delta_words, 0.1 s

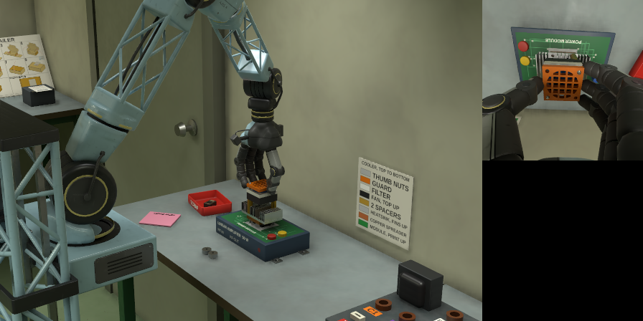R 54 723 1984, 0 100 0, -56 0 83, 56, tips 0 -41 176, 30 38 178, 0 38 178, -30 38 178. Camera 896, 0 32 95, 100 0 0

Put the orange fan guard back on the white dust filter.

R down 1 tipaway 0 close 15t500508499i500496499m500496499r500496499
